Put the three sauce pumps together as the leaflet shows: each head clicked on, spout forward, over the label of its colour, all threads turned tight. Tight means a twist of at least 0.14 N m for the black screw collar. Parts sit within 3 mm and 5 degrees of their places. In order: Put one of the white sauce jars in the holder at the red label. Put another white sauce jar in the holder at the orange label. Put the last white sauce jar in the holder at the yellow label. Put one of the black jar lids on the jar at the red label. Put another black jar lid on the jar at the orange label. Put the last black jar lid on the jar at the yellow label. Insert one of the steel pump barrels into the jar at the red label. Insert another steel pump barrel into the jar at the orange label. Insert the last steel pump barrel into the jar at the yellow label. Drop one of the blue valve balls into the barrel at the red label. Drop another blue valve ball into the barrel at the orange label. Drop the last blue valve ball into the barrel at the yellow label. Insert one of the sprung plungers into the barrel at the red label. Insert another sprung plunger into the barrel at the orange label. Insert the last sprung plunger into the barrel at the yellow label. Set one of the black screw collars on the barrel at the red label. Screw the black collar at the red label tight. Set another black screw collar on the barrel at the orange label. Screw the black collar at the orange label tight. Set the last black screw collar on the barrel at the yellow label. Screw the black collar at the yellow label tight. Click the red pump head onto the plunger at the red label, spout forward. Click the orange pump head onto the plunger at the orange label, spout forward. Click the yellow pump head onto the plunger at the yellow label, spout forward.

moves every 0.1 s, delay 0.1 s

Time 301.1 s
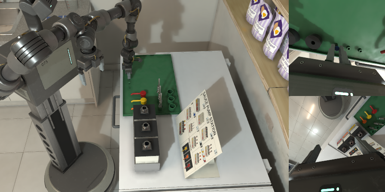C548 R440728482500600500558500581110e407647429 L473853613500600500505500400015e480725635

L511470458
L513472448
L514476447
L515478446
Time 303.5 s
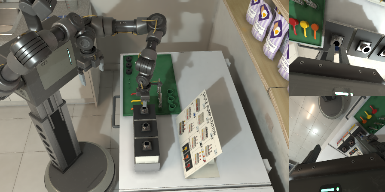C548 R440728482500600500558500581110e407647429 L500805505500600500505500400015e516709557

hold
L500506500
L499512500
L499516501
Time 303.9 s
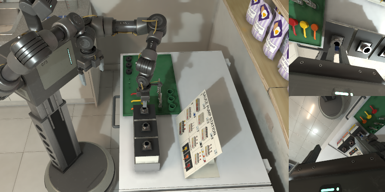C548 R440728482500600500558500581110e407647429 L500806505500600500505500400015e516709557

L499515501
L500509500
hold
L500500500
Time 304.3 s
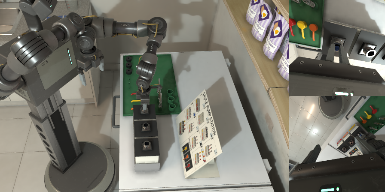C548 R440728482500600500558500581110e407647429 L500811505500600500505500400015e516713556

hold
L499500500500500500511
hold
L500500500
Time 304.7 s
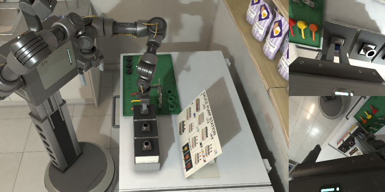C548 R440728482500600500558500581110e407647429 L500811505500600500505500400015e516714556

hold
L500498500
L501490502
L504483506
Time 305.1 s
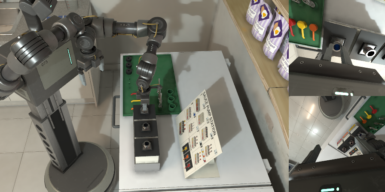C548 R440728482500600500558500581110e407647429 L500811505500600500505500400026e516713556

L512483518
L520489530500500500508
L526500538
L528510540e496502541
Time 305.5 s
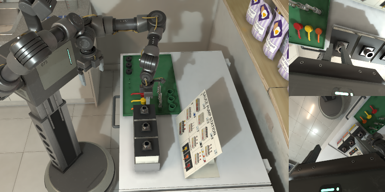C548 R440728482500600500558500581110e407647429 L506805514500600500505500400026e516710566

L528515541
L528515539
L527516539
L526515537
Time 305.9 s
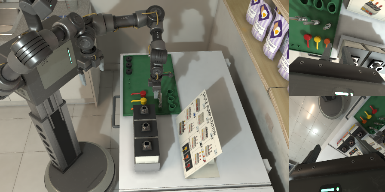C548 R440728482500600500558500581110e407646429 L518811531500600500505500400034e514712582

L521513531
L515509522
L508504512
L503501504
